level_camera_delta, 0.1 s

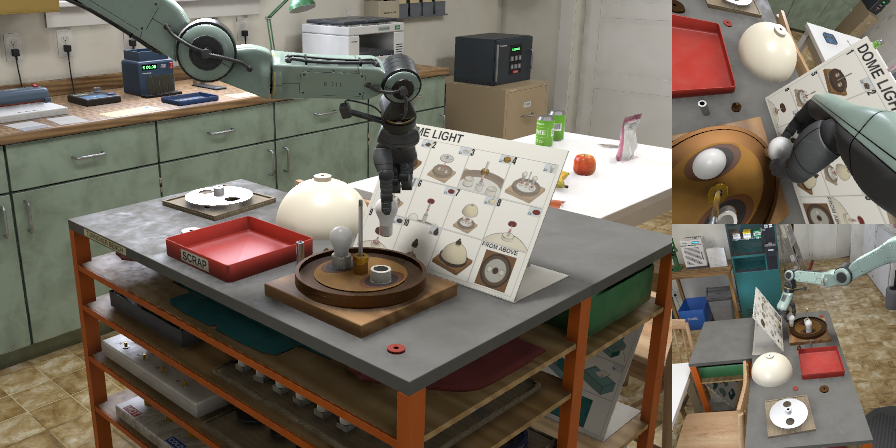R 96 457 1494, -4 96 -26, 9 27 96, 22, tips 19 27 149, 20 83 150, 8 54 76, -13 52 67. Base. Camera 606, 0 31 95, 100 1 0

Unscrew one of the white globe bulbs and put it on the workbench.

R489515546500511499485t502512498i502488497m500500500r500500500 B500500500
